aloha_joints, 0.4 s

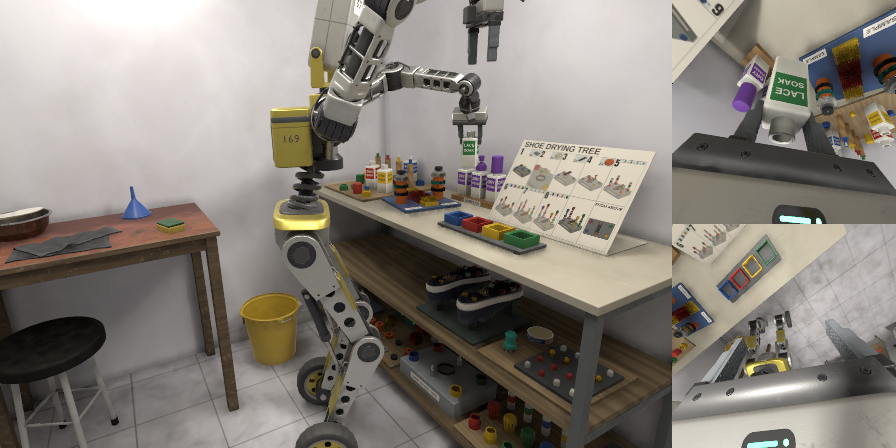R joints 158 28 -135 74 -36 106 -151, 407 -227 1295, 0 0 -100, 0 -100 0, 110. L joints 116 25 -118 79 -87 87 -72, 559 216 1045, 21 35 -91, -86 51 0, 52. Torso joints 411. Base. Camera -19 -1299 1231, 5 95 -30, 100 -7 -4
[2.023, 0.445, -2.055, 1.378, -1.517, 1.514, -1.264, 0.47, 2.764, 0.490, -2.356, 1.292, -0.633, 1.845, -2.630, 1.00, 0.411, 0.000, 0.000, 0.000]

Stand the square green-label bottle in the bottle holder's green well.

[2.023, 0.446, -2.055, 1.381, -1.518, 1.513, -1.263, 0.43, 2.765, 0.489, -2.356, 1.292, -0.633, 1.846, -2.630, 1.00, 0.411, 0.000, 0.000, -0.227]
